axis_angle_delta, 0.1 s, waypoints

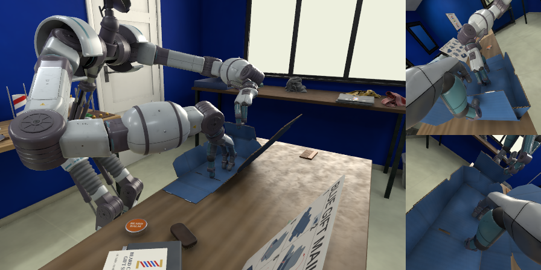R 664 -174 24, -1 -4 -100, 36 93 -4, 68, tips 22 14 153, 30 102 154, 6 103 154. L 708 -9 144, 1 -22 -97, -4 97 -22, 33, tips 24 -21 139, 23 -96 140, 9 -54 93. Base. Camera 853 -1024 461, -27 90 -33, 96 29 1

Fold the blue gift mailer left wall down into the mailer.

right position: -0.2 -0.3 -1.3; rotation: -0.91 0.41 -0.06 2.4; gripper: 7.0; thumb: 0.0 0.0 0.0; index: 0.1 0.3 0.1; middle: -0.1 0.0 0.0
left position: -0.2 -1.2 -0.4; rotation: 0.36 0.62 -0.70 0.3; gripper: 3.2; thumb: 0.1 -0.1 0.0; index: 0.0 0.0 0.0; middle: 0.0 0.0 -0.1
base: 0.0 0.0 0.0
